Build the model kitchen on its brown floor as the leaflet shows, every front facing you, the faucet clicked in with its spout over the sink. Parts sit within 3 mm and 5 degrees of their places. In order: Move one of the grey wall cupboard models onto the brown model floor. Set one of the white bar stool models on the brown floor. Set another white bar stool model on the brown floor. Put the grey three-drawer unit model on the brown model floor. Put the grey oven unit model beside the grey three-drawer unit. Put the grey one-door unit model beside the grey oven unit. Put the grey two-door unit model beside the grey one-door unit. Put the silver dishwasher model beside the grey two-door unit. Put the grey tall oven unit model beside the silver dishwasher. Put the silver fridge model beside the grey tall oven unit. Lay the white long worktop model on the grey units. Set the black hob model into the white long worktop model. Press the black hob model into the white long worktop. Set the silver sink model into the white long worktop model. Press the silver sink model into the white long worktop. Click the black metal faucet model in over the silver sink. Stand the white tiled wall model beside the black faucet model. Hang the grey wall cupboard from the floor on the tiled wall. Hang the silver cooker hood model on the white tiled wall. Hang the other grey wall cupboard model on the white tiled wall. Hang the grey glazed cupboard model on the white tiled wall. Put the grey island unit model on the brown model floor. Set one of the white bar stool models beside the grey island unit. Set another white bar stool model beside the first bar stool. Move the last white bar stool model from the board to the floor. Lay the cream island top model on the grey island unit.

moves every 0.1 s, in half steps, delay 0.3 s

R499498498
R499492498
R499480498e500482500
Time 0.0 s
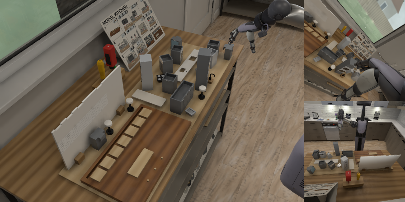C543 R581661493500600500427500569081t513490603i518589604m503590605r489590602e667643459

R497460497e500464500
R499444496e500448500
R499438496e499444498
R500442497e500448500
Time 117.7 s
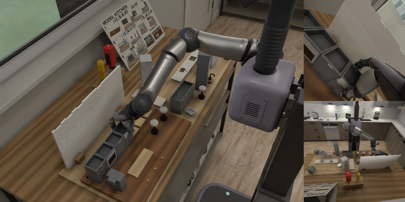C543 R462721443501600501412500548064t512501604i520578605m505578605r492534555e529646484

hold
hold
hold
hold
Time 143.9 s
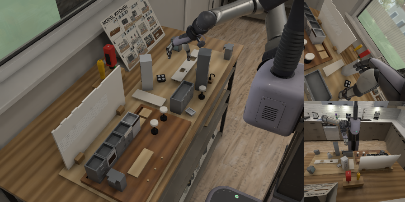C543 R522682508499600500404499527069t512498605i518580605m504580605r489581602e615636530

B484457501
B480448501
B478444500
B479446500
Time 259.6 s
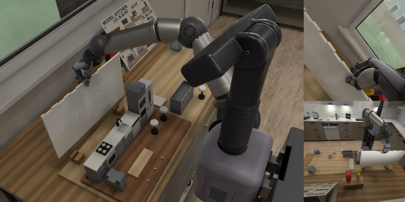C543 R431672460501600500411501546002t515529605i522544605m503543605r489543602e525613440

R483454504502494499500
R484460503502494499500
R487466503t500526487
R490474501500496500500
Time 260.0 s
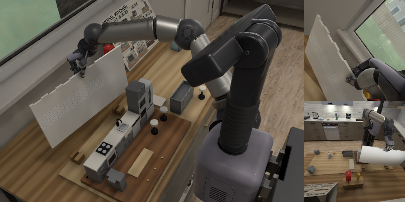C543 R428664462502600499410502543002t515530604i518546605m503543605r490541601e523614440

R494480500
R497486497
hold
Rt499526487
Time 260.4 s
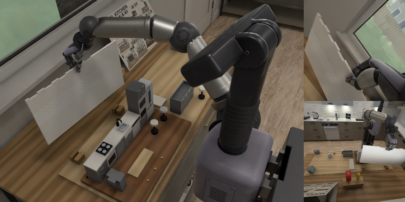C543 R426659463503600499408503540001t515531604i518546605m502543605r490541601e520616439

hold
hold
B496500500
B484499499
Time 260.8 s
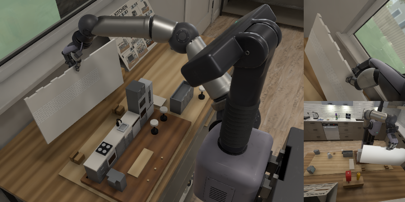C543 R425658463503600499408503540001t515531604i518546605m502543605r490541602e520616439

R505494496500500500500 B468499498
B454498498
R515486490t498526487m502492495 B448498498
B451498498
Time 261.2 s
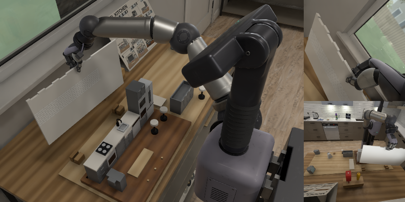C543 R428659462503600499408503540002t515531604i518546605m502543605r490541602e522616438

B462499498
Rm499493496r500499500 B478499499
hold
hold
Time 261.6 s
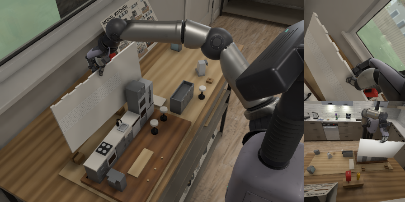C543 R451657452502600499409502540002t514530604i518546605m505544605r490542602e543617428

Ri499485493m501491496r501496498
hold
hold
Ri503486494r500498499
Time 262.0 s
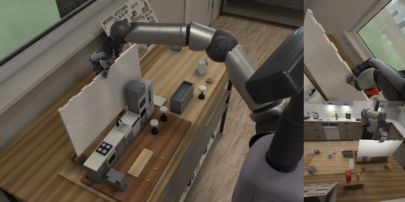C543 R451658452503600499409503540002t513530604i518546605m502544605r490543603e545617427

hold
hold
Rt500526488i499485493
hold
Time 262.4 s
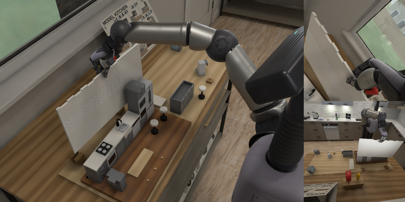C543 R451658452502600499409503541002t512530604i516546605m504544606r490542602e545616427

hold
R502502496
R502508496
R500518494t502528487r501495498
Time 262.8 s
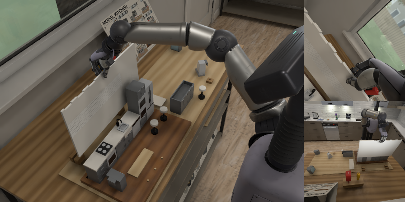C543 R451658452503600499409503541002t512529605i521544605m504544606r489543603e545617427

R500524494
R499530493
R499536493t503528487i495486493
R499542493
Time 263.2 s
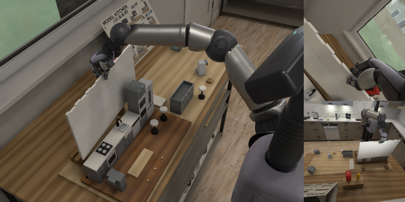C543 R451661452503600499409503541002t512529605i522544605m504544606r490544603e545617427

R500548494500498500500
R499548493t504528487i499487495
R499548493
R501544492
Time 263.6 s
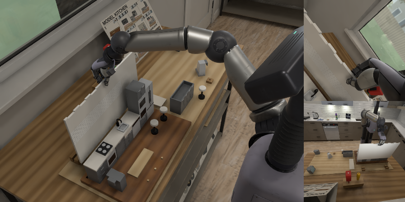C543 R451668451503600499409503541002t512529605i516545605m504544606r490543602e545618428

R501540492
R502532493i503487494m500492495r500499500
R502526496
R502518496
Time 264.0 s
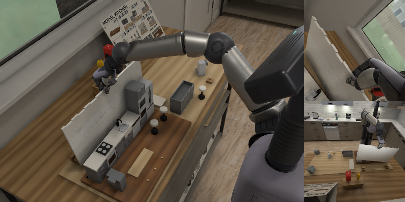C543 R450677451503600499408503540002t513530605i514545605m504543605r490541602e544620429

R502512496i499485493r500498499
hold
hold
hold
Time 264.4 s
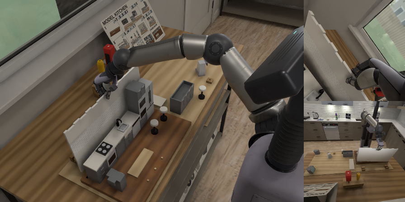C543 R450682450503600499408503540002t514530605i518545605m502543605r490542603e543621429

hold
hold
Rt500528487i497485493
R502492496
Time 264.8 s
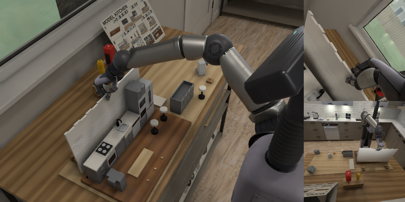C543 R450683450503600499408503540002t515529605i520545605m502543605r490542602e543621429

hold
hold
Rt500527486i501486493m502491495
hold
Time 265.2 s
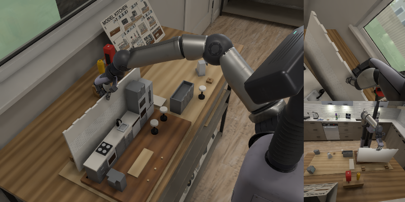C543 R450683450503600499408503540002t514530605i516545605m502543605r490541602e543621429

hold
R508498494501500502500
R515502490
R521502488500500500500
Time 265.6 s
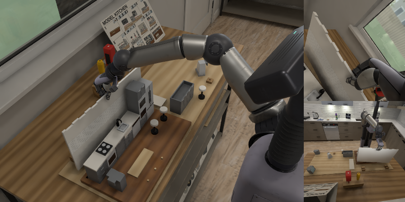C543 R450683450503600499408503540002t514530604i516546605m502543605r490541602e543621429

R522502486497500497500t499526487
R518498487498500494500e510498505
R514498488e505498503
R508498491500502494500e501500502
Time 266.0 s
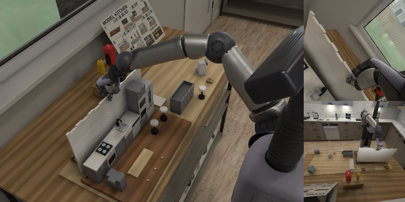C543 R452684449502600499408502539002t513530604i516545605m502543605r489542602e544619429

R506496492e499498498
R505496493
hold
Rt500527487i500487495
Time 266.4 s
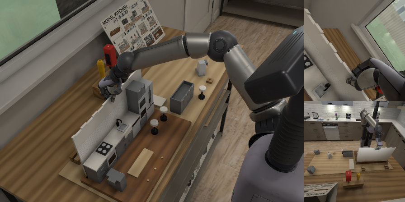C543 R455684448505600499408505540002t513530604i516545605m502543605r489542602e546619430

hold
hold
hold
hold
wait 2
